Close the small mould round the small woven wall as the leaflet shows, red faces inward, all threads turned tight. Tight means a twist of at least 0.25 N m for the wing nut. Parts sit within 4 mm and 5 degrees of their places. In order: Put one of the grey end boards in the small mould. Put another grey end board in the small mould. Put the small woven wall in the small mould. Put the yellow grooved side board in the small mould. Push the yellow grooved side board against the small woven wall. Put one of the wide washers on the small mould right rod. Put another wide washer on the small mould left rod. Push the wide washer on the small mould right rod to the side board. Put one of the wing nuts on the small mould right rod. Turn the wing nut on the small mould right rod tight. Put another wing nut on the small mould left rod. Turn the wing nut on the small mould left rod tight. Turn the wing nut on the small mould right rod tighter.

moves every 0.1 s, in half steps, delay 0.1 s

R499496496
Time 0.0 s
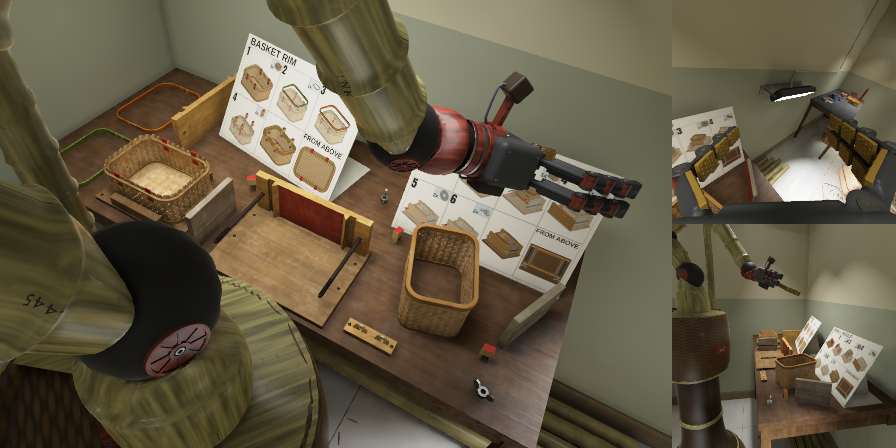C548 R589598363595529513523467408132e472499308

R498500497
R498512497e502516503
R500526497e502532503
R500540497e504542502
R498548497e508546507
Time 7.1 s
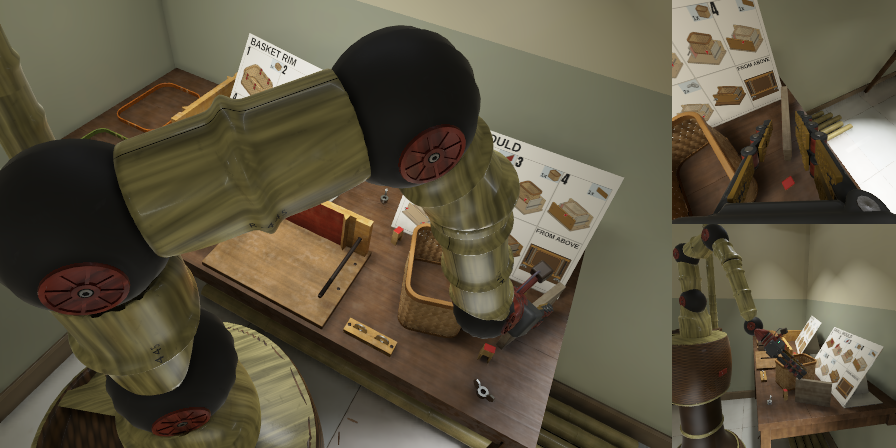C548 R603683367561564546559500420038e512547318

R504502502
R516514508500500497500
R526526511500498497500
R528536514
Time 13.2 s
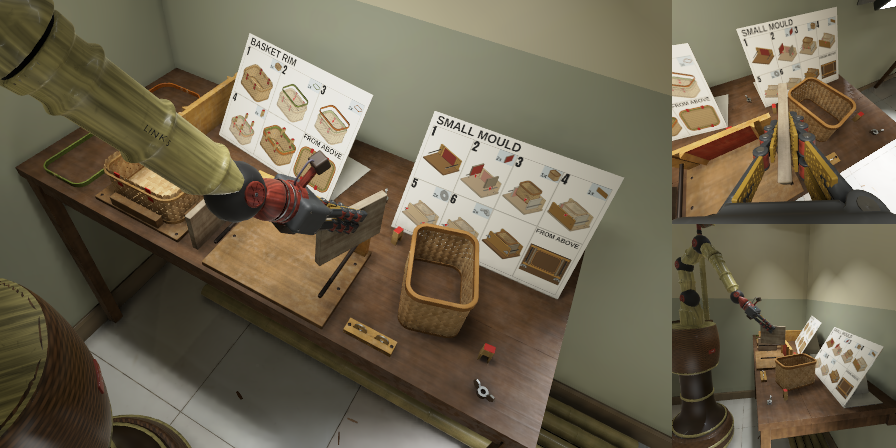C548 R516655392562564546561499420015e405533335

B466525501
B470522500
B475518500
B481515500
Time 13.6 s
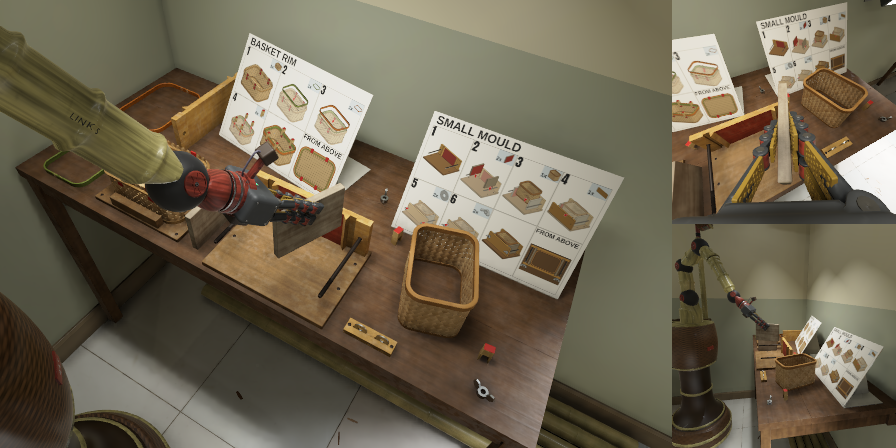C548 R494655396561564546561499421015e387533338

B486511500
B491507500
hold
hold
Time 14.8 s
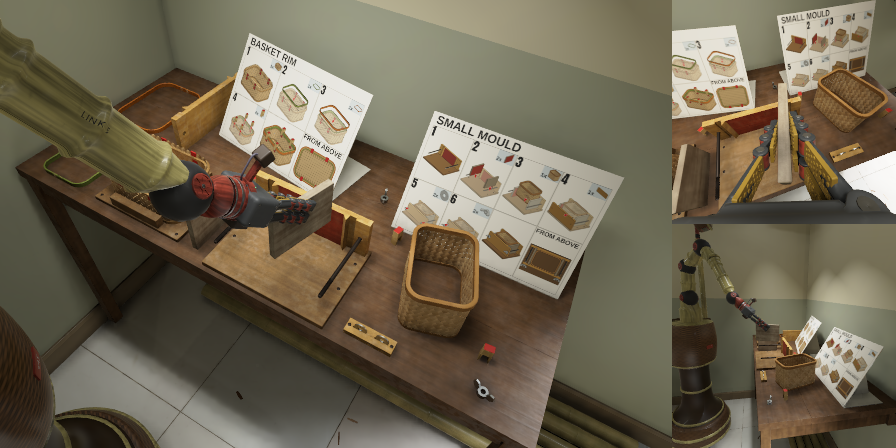C548 R493657398554564554571499430015e393535340

R542580499502472499500
R522604499502484499500
R507608500
R499590498
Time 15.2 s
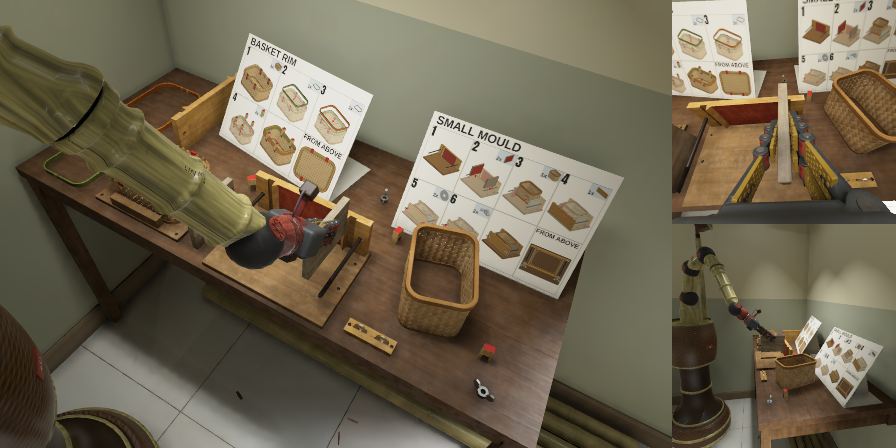C548 R506675399537564567587501451015e413551339

R494564499
R496534498499502498500
R496512498
hold
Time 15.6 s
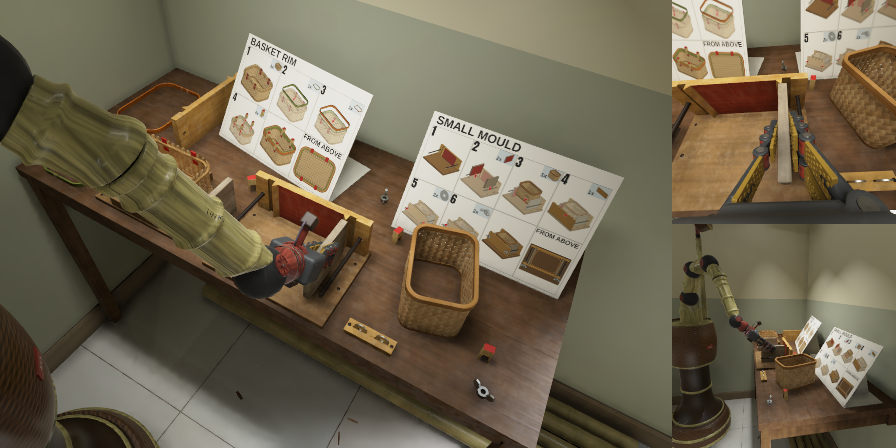C548 R506690399537564567587501451015e418562340

hold
hold
hold
R498496501
R496496501
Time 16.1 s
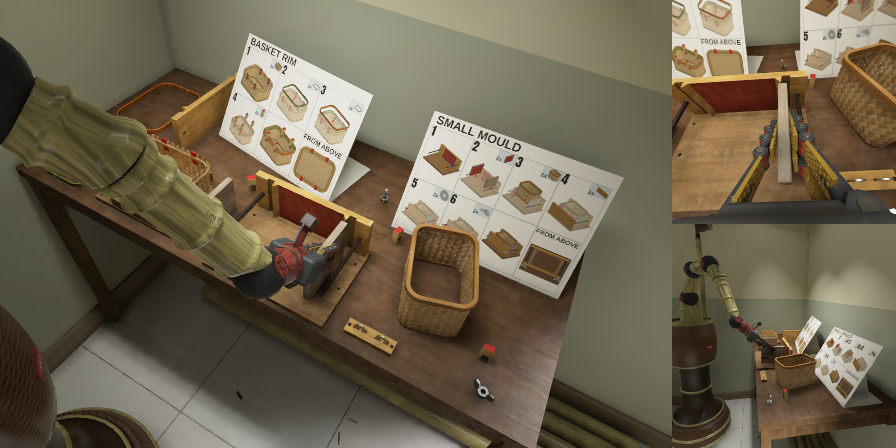C548 R506691399538564567587500451015e418562340

hold
R497496500
hold
hold
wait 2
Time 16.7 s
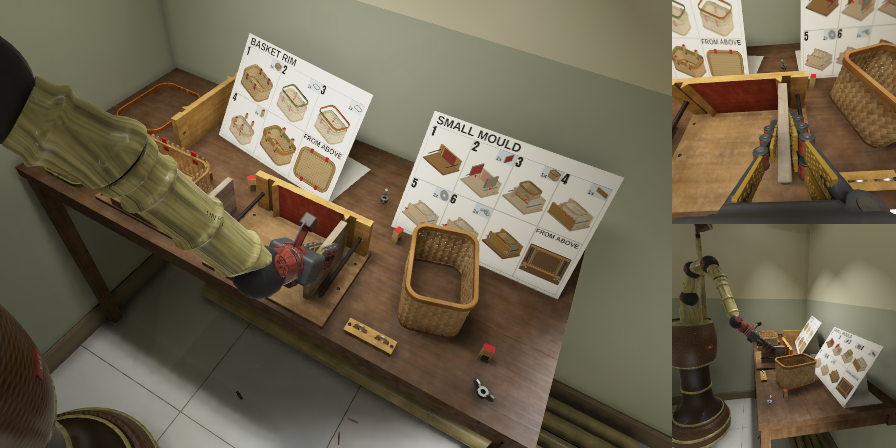C548 R506691399538564567587500451015e418562340

hold
R510498503499498498500
R522500509497498500500
R522500516497498500500
R516498521
R507500520
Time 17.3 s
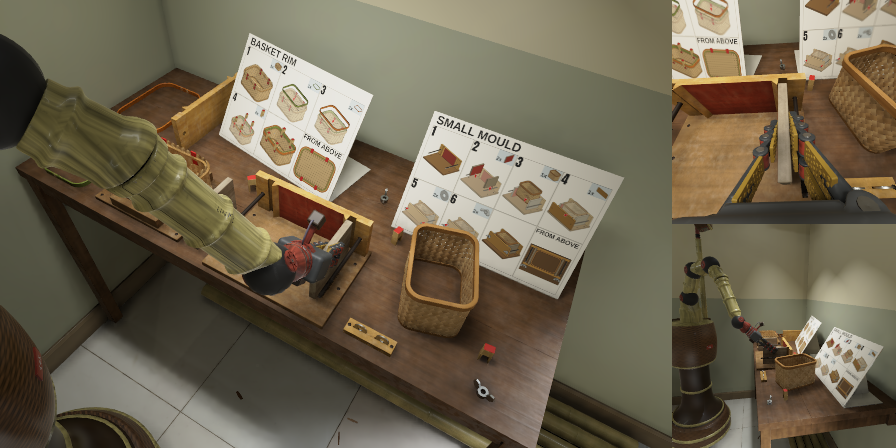C548 R510692401537565566588499452015e420564342

R504500515
R502500506500500500500
hold
hold
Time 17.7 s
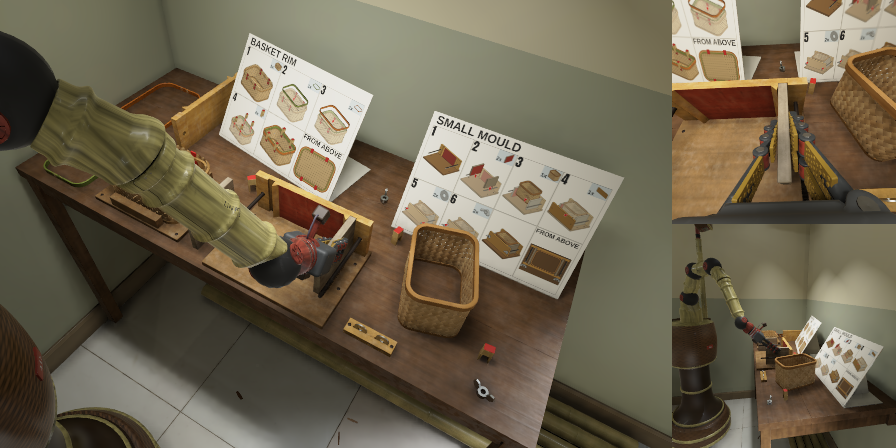C548 R511693405537565566588499452015e421565344

R497496500
R497496500500500500520
hold
hold
hold
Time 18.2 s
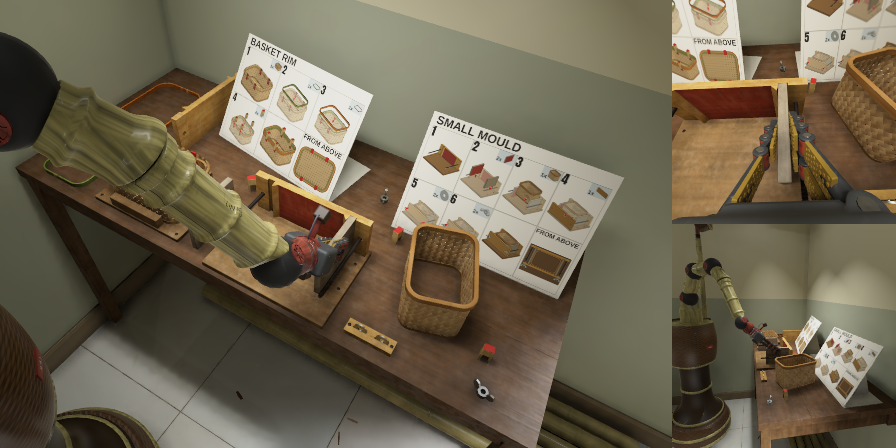C548 R512693405537565566588499452015e421565343

hold
hold
R497498500
hold
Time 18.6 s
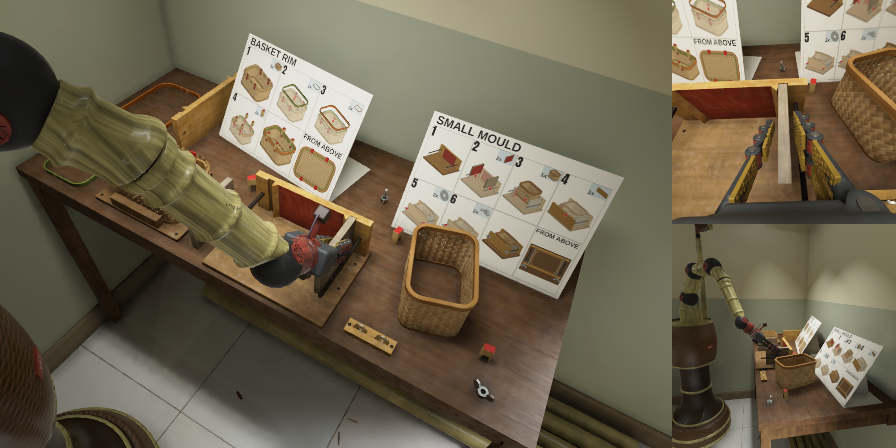C548 R512693405537565566588499452034e421565343

hold
hold
R496472495
R494444492500502500500
R490414493501508504503
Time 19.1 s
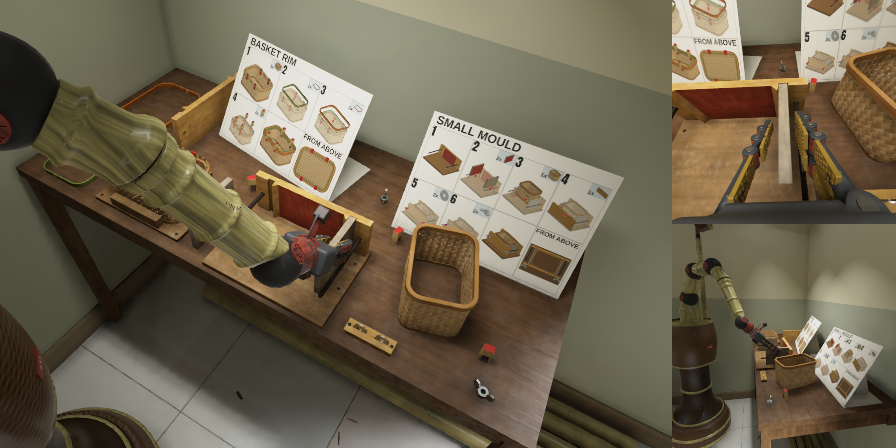C548 R511691404537566566588499452035e421564343

R482410499503516510500
R472436519507540522500
R459476536509564536500
R451500544511574542500
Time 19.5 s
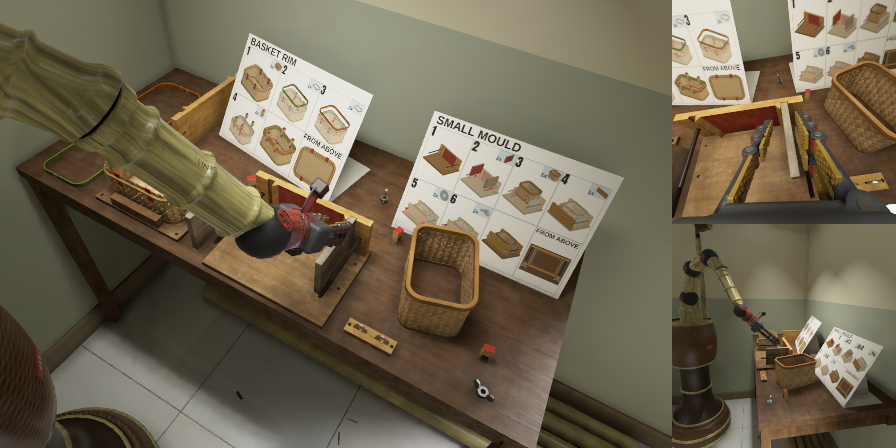C548 R508675405541567562579508439038e412550344

R447502542514578542500
R440506537514578539500
R438506534513578538500
R433508530515580536500
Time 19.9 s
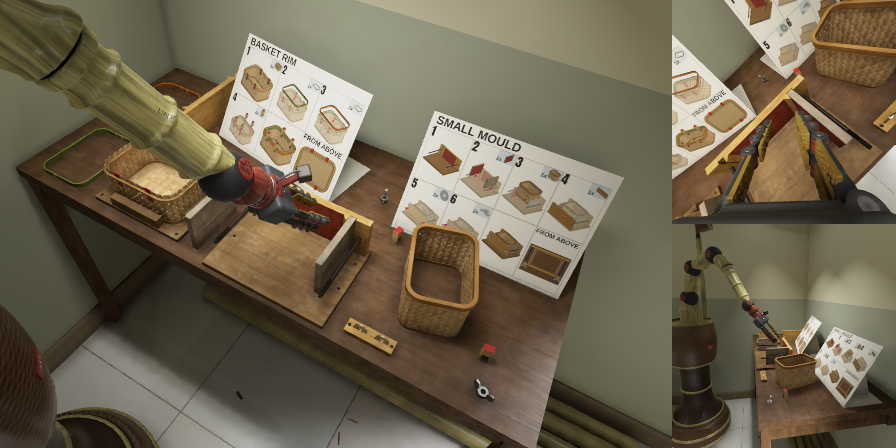C548 R498676414550576543528533410038e401544354

R431508532515580536500e464502545
R426508531515580534500e473500548
R424508529515582534500
R423510528515582534500
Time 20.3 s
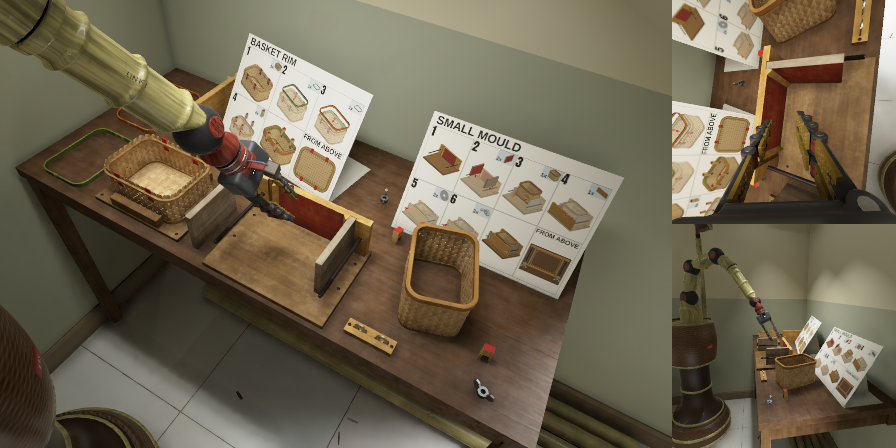C548 R483678421548585522463542417038e391543363

R422506529517582532500
R420504530514582532500
R417502530514580532500
R417502530512580533500
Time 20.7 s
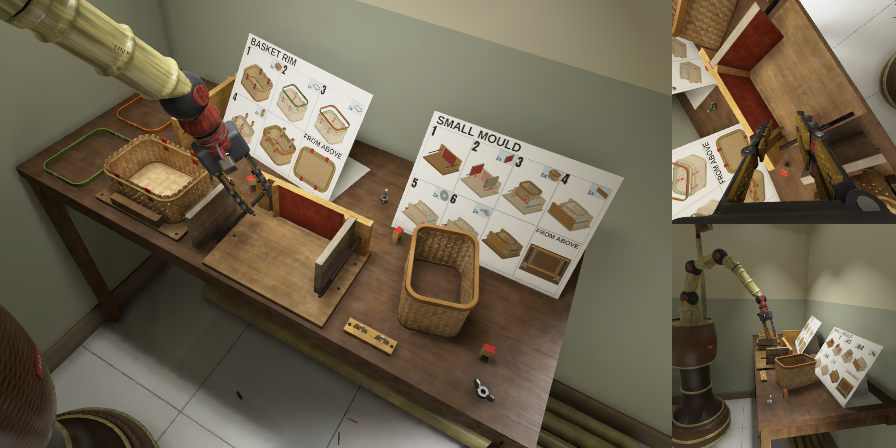C548 R466680428535593506415535461038e386543371

R420502530510580533500
R424500532510578533500
R427502530508574531500
R444506522505558524500
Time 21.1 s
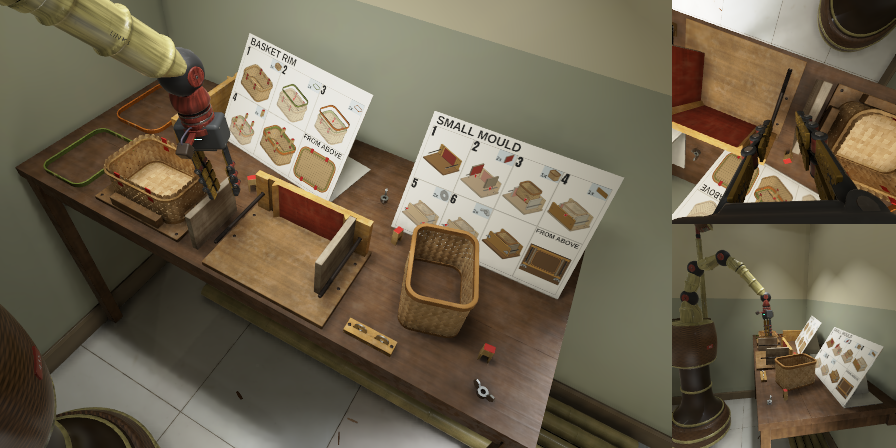C548 R448681435514599499403514519038e385544376

R462514513503538518500
R484508505503520510500
R497500500
hold
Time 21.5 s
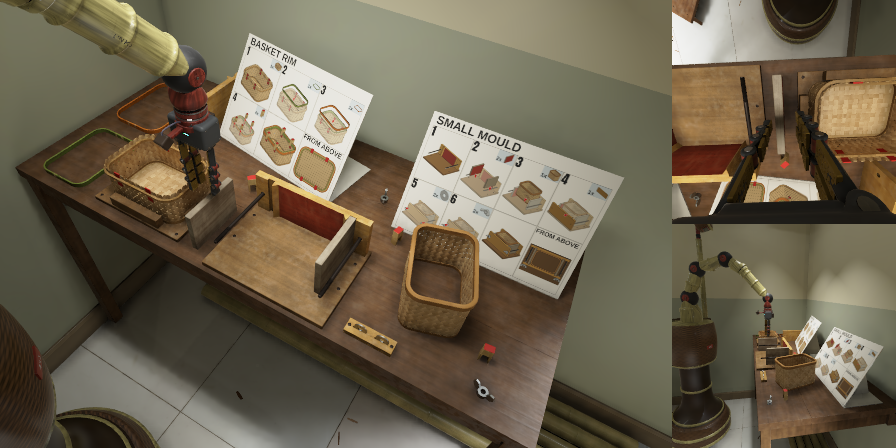C548 R439683439500600499413500549038e386545379

hold
hold
hold
R502496496
R502496493
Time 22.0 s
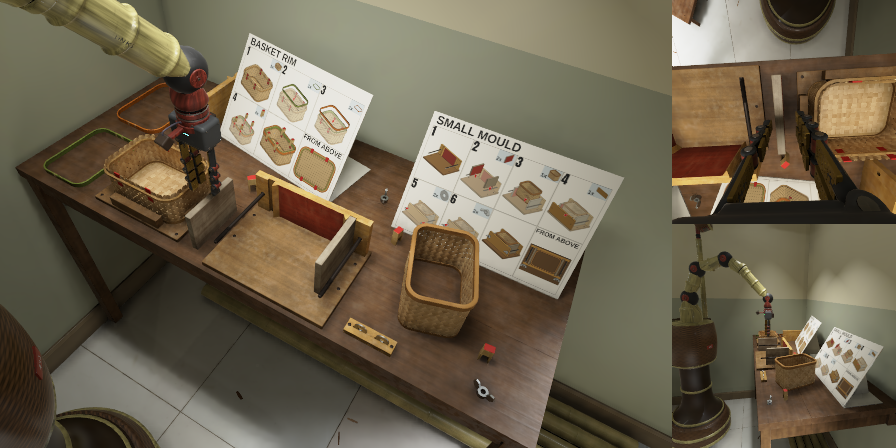C548 R439683439500600500413500549038e386546379

hold
hold
hold
R504516495499498498500
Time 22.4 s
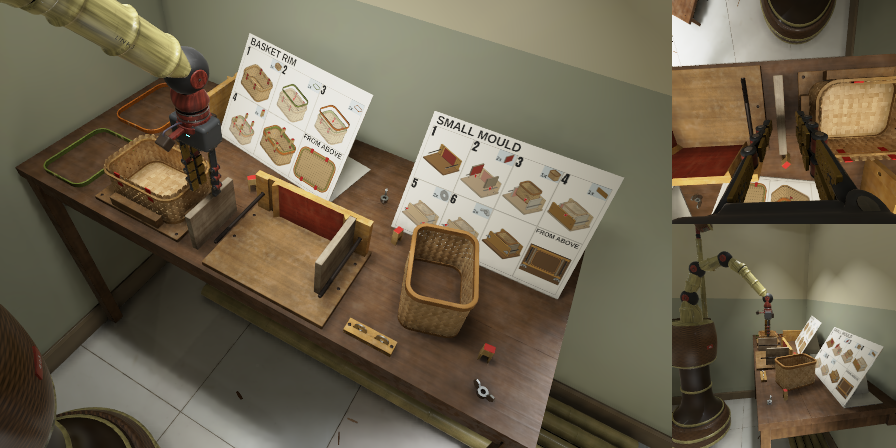C548 R440683439500600500413500549038e386545379

R507538490496498495500
R506552488
R504550495
R501542494
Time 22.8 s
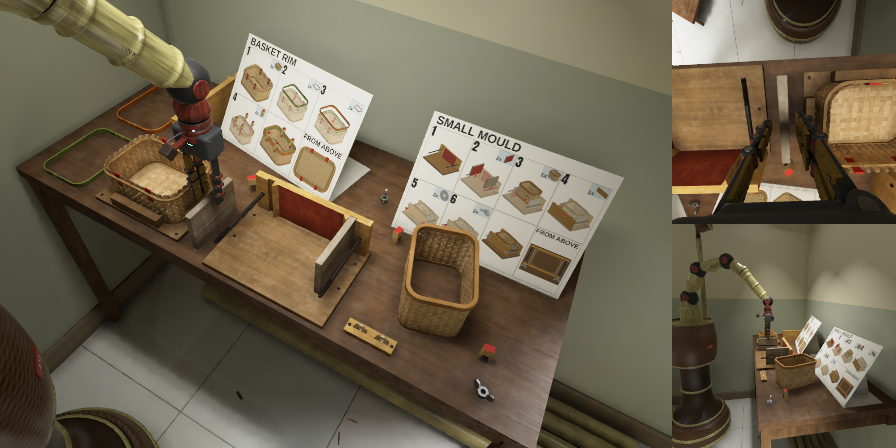C548 R441689438502600498413502549038e388549381

R499530496
R499514496
hold
R499496498
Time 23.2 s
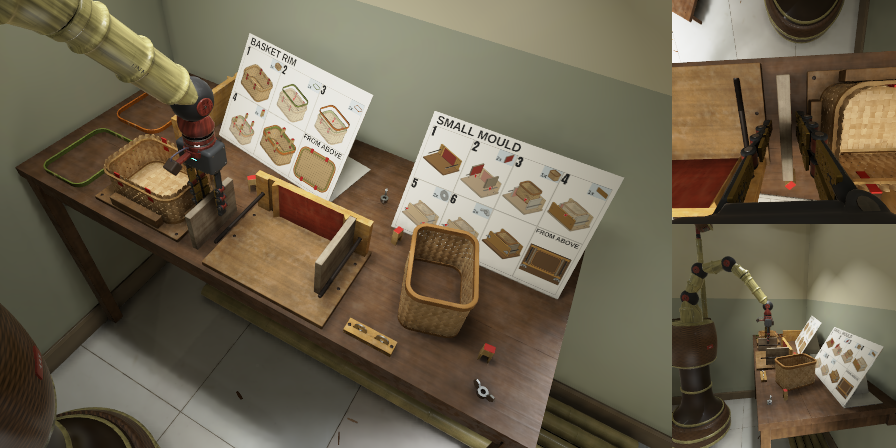C548 R441698437502600498413502549038e390554383

R499496498502500499462
hold
hold
hold
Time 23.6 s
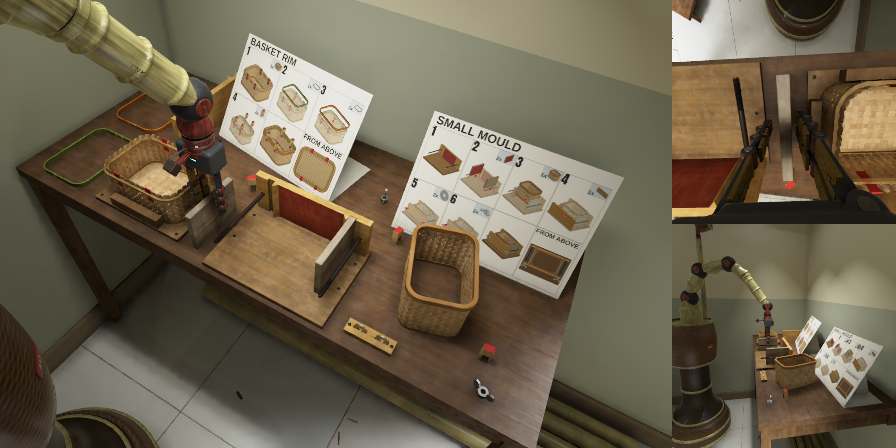C548 R441698437502600499413503549038e390554383

hold
hold
hold
hold
